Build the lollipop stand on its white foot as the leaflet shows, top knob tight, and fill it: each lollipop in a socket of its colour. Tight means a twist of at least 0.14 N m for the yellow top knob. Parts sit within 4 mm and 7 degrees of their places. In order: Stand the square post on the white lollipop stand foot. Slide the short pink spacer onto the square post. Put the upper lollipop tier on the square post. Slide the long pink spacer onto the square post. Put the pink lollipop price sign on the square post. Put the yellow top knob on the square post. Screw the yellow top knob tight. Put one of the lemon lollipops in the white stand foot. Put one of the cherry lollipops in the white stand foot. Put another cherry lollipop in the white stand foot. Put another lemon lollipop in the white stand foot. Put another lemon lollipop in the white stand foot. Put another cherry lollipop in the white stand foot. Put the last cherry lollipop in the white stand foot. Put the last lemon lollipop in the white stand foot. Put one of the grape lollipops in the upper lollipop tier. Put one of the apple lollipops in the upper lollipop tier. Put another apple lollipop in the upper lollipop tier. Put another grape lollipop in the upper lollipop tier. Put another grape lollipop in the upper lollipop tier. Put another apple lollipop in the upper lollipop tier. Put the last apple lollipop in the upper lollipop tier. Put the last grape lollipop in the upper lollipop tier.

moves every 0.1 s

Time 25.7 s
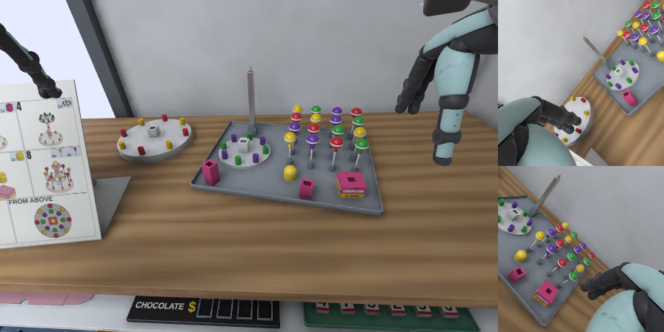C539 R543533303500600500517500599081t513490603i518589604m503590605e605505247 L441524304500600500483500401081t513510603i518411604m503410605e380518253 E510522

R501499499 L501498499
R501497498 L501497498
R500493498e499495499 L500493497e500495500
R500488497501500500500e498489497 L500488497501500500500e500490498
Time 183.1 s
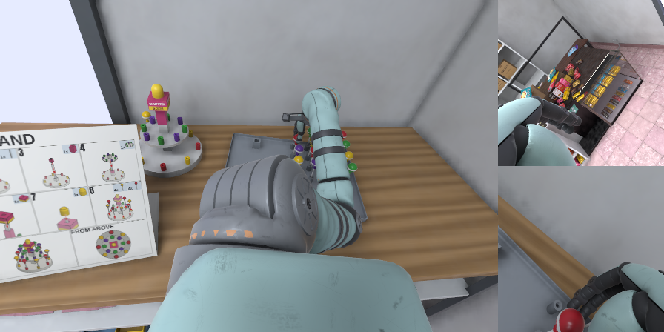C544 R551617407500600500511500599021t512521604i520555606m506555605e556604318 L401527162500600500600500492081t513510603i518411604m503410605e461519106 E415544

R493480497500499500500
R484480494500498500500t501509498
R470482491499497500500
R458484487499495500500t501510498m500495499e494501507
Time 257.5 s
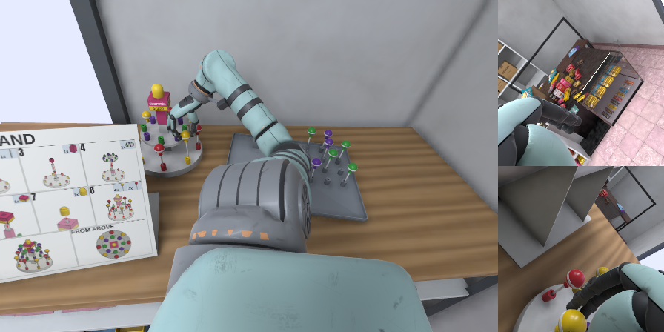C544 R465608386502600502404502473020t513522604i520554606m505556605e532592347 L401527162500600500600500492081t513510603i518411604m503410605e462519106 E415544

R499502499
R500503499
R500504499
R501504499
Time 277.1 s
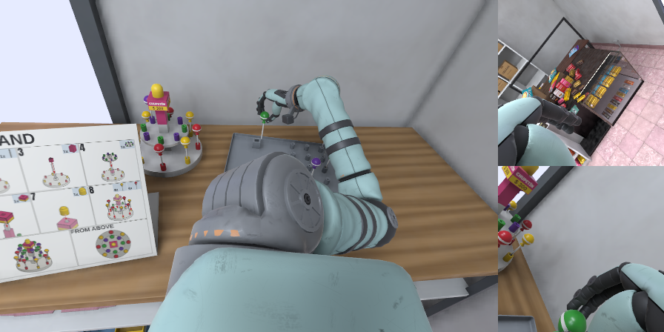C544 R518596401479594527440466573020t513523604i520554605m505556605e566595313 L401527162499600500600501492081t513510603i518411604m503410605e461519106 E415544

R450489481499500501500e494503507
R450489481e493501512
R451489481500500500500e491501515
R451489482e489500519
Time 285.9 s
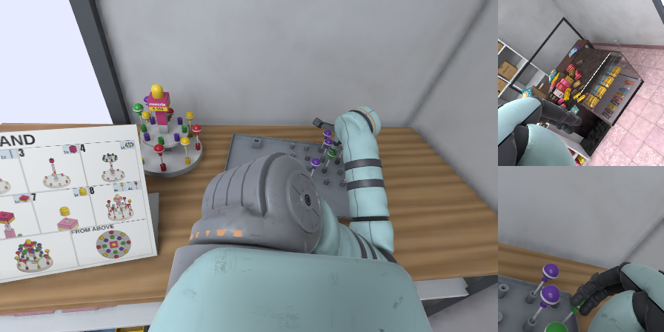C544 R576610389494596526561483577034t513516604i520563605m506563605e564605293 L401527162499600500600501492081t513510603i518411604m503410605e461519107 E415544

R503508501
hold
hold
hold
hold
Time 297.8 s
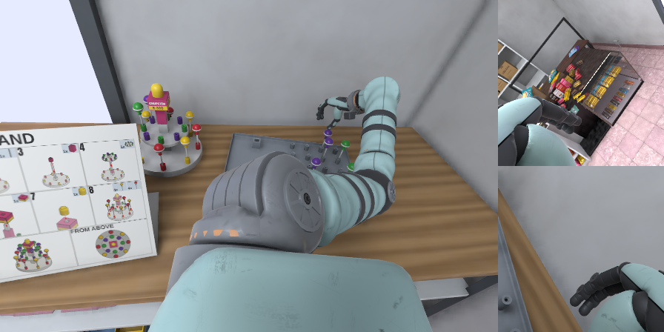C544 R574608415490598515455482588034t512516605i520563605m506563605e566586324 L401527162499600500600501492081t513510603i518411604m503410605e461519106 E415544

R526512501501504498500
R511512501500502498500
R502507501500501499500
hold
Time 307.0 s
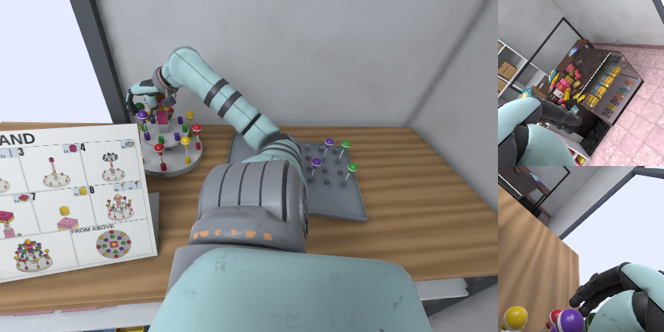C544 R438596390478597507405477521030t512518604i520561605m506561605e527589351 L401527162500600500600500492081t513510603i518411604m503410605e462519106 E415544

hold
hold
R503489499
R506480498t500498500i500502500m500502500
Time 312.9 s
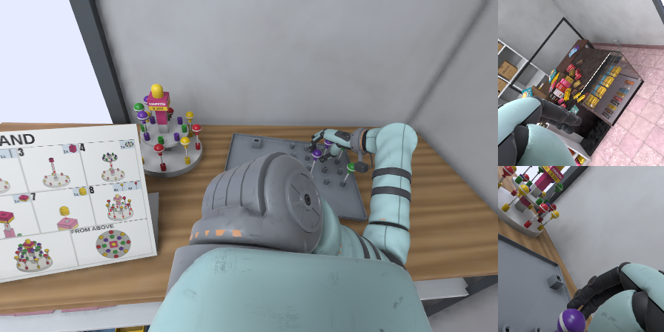C544 R560611380477594525435466568020t513523604i520555605m505556605e566602292 L401527162499600500600501492081t513510603i518411604m503410605e461519107 E415544

R461477513e500498513
R454480515499499501500e498500517
R452482515e496501521
R452485515e494501523
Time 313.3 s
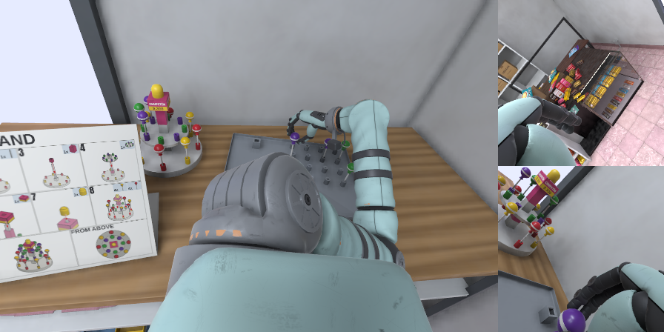C544 R540600386477594523434467568020t513523604i520555605m505556605e566602299 L401527162499600500600501492081t513510603i518411604m503410605e461519106 E415544

R452486516e492501525
R452487516e490500528
R452487515e489498530
R452487515499499500500e487497532
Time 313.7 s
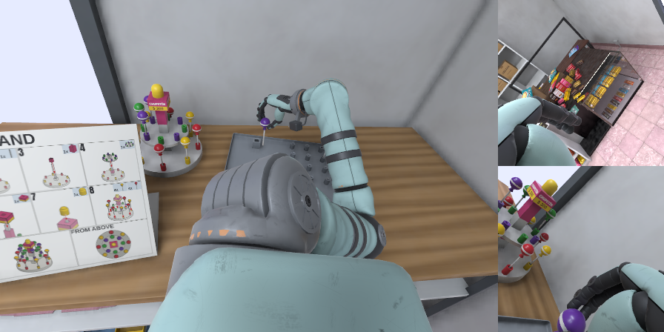C544 R518595393477594523434467568020t513523604i520555605m505556605e562601311 L401527162499600500600501492081t513510603i518411604m503410605e461519106 E415544

R451487515
R451487515
R452487516500500501500e480495533
R452487516e476495534
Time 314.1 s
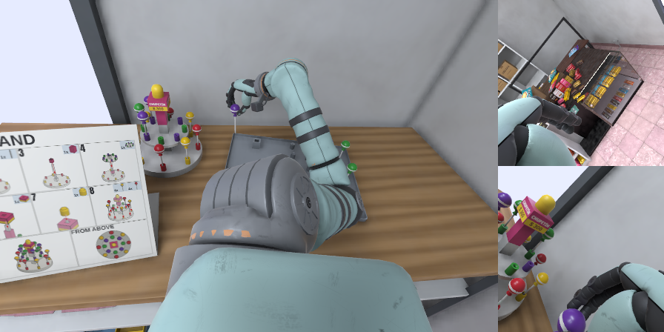C544 R497590400476595522434468568020t513523604i520555605m505556605e554599326 L401527162499600500600501492081t513510603i518411604m503410605e461519106 E415544

R452487515t499510497e474492533
R452488515500499500500e473491531
R452489516e470490530
R452492516
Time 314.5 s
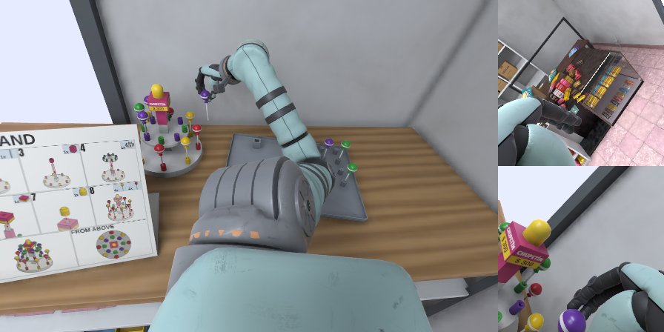C544 R475586407476595521433469567020t512522604i520555605m505556605e542594341 L401527162499600500600501492081t513510603i518411604m503410605e462519106 E415544

R453495515500500501500
R461501512
R472507509
R486511504
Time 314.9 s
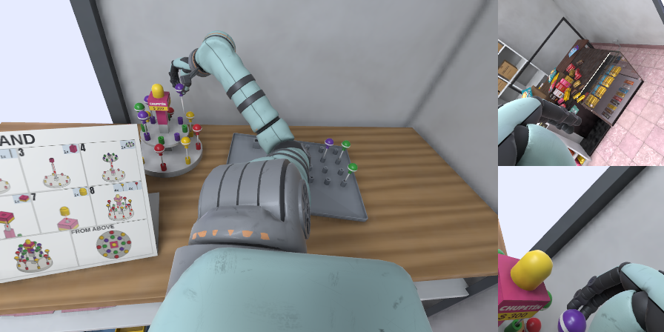C544 R458587413476595520433469568020t512522604i520554605m505556605e531591348 L401527162500600500600500492081t513510603i518411604m503410605e462519106 E415544

R496511500t502510498
R501506499
hold
hold
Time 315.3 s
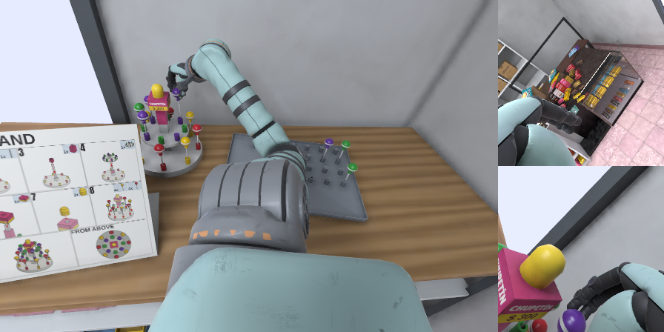C544 R456590413475595521433468567020t512522604i520555605m505556605e530593347 L401527162499600500600501492081t513510603i518411604m503410605e462519106 E415544

hold
hold
hold
R503498499
hold
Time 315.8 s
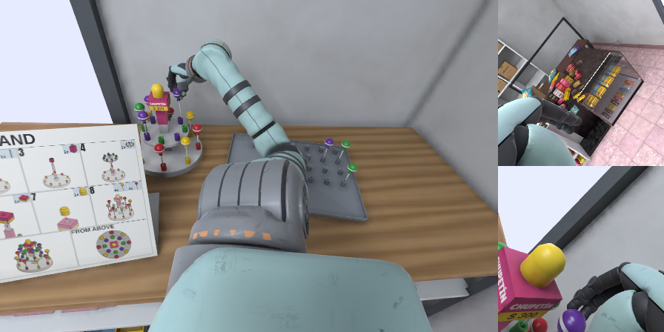C544 R457590413476595521433468567020t512522604i520555605m505556605e530593347 L401527162500600500600500492081t513510603i518411604m503410605e462519106 E415544

hold
hold
R500498499501500501500
R500499500502500504500
R500500500502500504500
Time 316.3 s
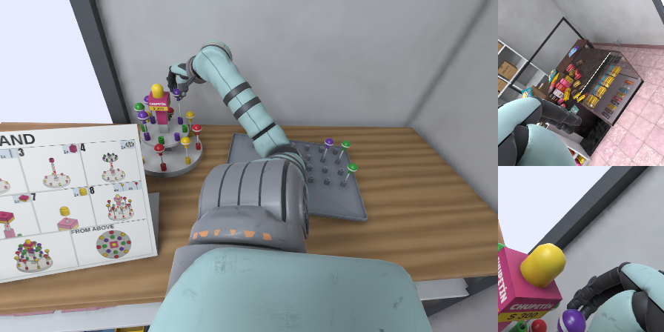C544 R456590413473594522434466567020t512522604i520555605m505556605e530595346 L401527162500600500600500492081t513510603i518411604m503410605e462519106 E415544

R501501500501500503500
R501502500
R501503499e497506497
R501503499
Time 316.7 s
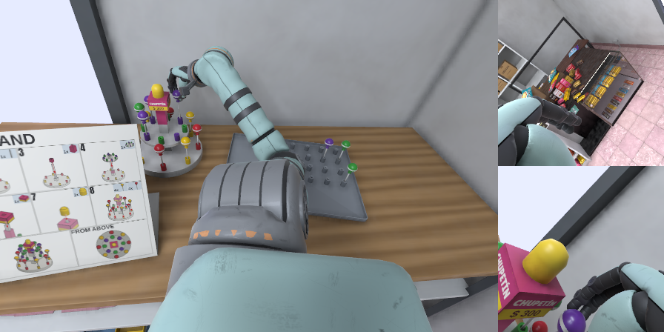C544 R456592413471593523435463567020t512522604i520555605m505556605e529597345 L401527162500600500600500492081t513510603i518411604m503410605e462519106 E415544

R500503500
R500504500499500499500
R501504500
R501503500
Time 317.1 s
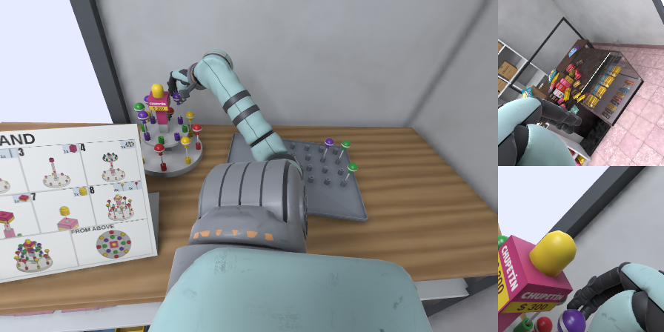C544 R456594414472593522435465567020t512522604i520555605m505556605e529598344 L401527162500600500600500492081t513510603i518411604m503410605e462519106 E415544

R500503499
R500502499499500499500t500505499i500497499m500497499
Rt500499500i500499500m500499500
Ri500501500m500501500
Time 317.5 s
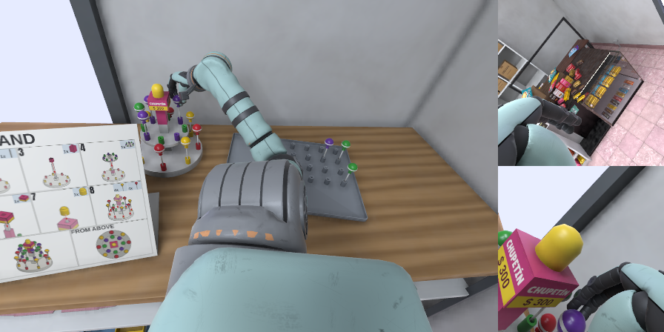C544 R456596414473594521435466567021t512521604i520555605m505556605e529598344 L401527162500600500600500492081t513510603i518411604m503410605e462519106 E415544

Rt500499500i500502500m500502500
Rt500499500i500503500m500503500
Rt500498500i500503500m500503500
Rt500497500i500503500m500503500
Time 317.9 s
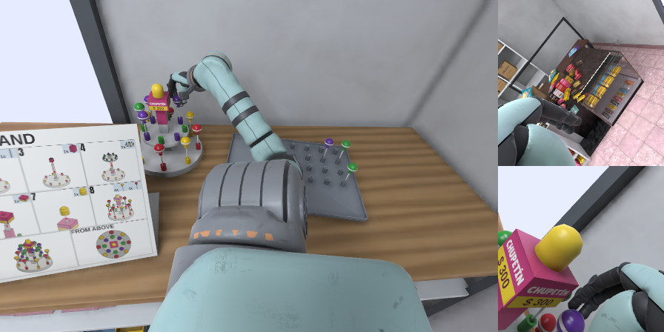C544 R456596414473594521435466567027t512519604i520558605m505559605e529598344 L401527162500600500600500492081t513510603i518411604m503410605e462519106 E415544

Ri500504500
hold
Rt501500500
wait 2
R504490497
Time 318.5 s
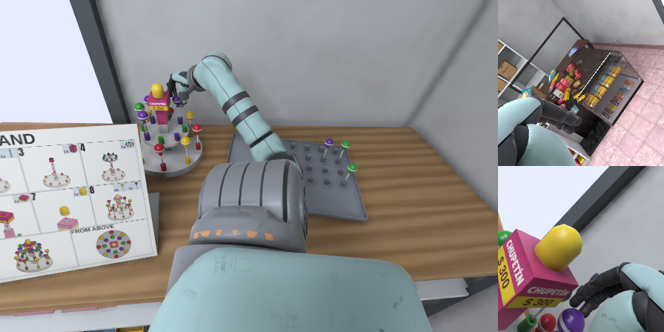C544 R456596414473594521435466567031t513518604i520561605m505561605e529598344 L401527162500600500600500492081t513510603i518411604m503410605e462519106 E415544

R508483495t500498500i500501500m500502500
R517483494501501500500
R529488494500502500500
R541496494500503500500
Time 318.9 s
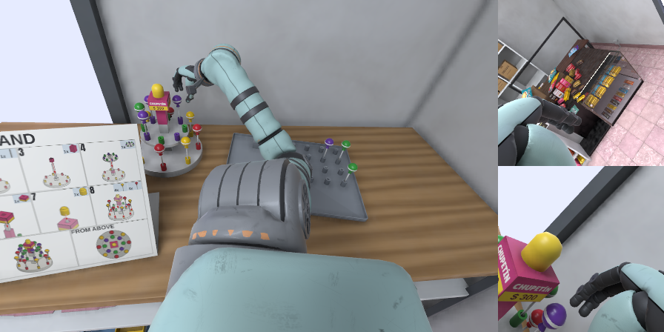C544 R463590412473594522436466568033t513516604i520562605m505562605e535596344 L401527162500600500600500492081t513510603i518411604m503410605e462519106 E415544

R549502494500504500500e527508479
R552505494500505500500e526509476
R553506494500505499500e526508474
R553507495500505499500
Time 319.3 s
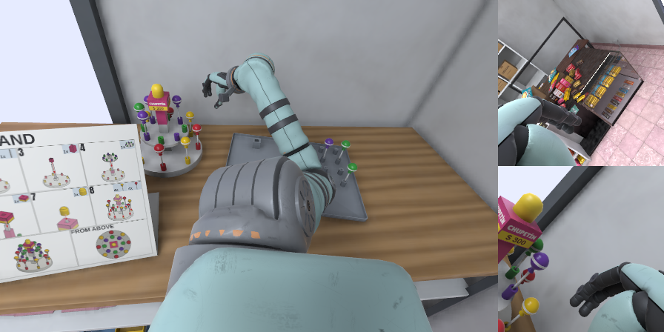C544 R485592409475594524440465572034t513516604i520562605m505563605e546599334 L401527162500600500600500492081t513510603i518411604m503410605e461519106 E415544

R553507495500505499500
R554507494500506499500
R554507494500506499500e518504474
R553507495500506499500
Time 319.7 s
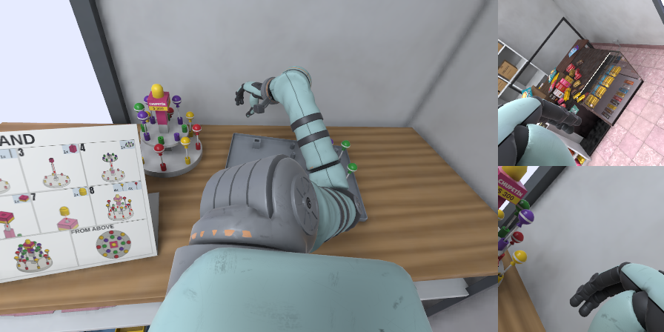C544 R509596407477594526446465577034t513516604i520562605m505563605e556601322 L401527162499600500600500492081t513510603i518411604m503410605e461519106 E415544

R552507495500506499500
R552507495500505499500
R552507495500505499500e511500480
R552506495500506499500e508501482
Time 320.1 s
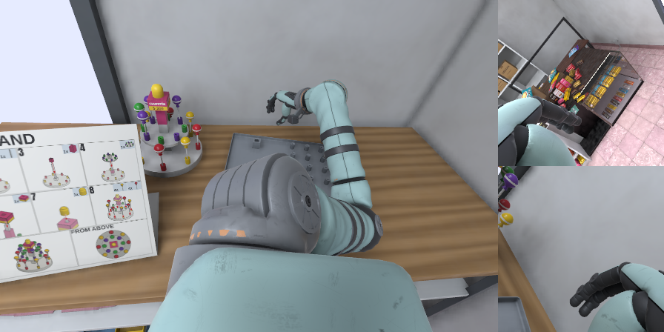C544 R532599405480594528452466581034t513516604i520562605m505563605e562600312 L401527162499600500600501492081t513510603i518411604m503410605e461519106 E415544

R552506495500506499500e508499484
R552507495500506499500e508497485
R552507495500506499500e508496488
R552507495500506499500e507495491
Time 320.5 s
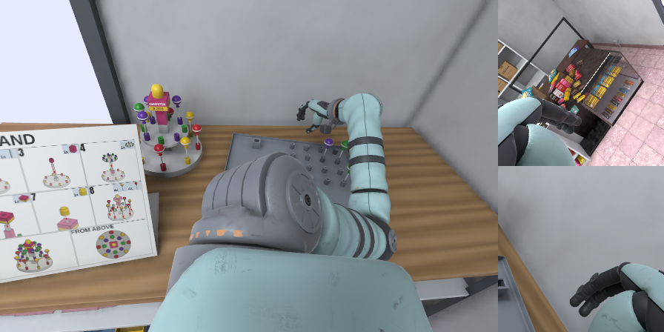C544 R555603403484594530459466585034t513516604i520562605m505563605e566599306 L401527162499600500600501492081t513510603i518411604m503410605e461519106 E415544

R552507495500505499500e507494493
R552506495501505499500e507493496
R551507495500505499500e506492499
R548508496500505499500
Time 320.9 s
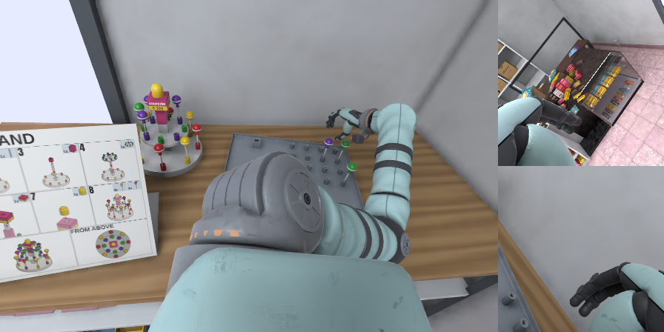C544 R578606401486594532466466587034t513516604i520562605m505563605e569596305 L401527162499600500600501492081t513510603i518411604m503410605e461519106 E415544

R541510497500505499500
R526512500
R511512503
R502507503500501499500
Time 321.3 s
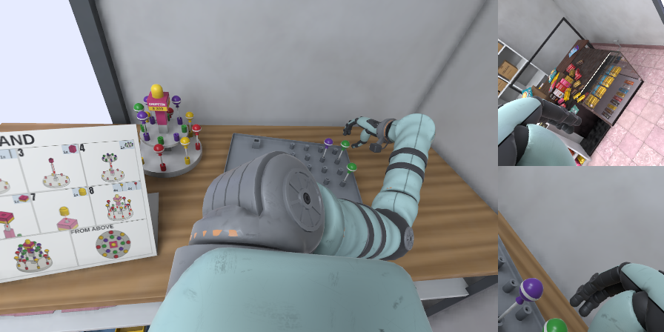C544 R591612401488594532469466589034t513516604i520562605m505563605e569594307 L401527162499600500600501492081t513510603i518411604m503410605e461519106 E415544

hold
hold
hold
hold
hold
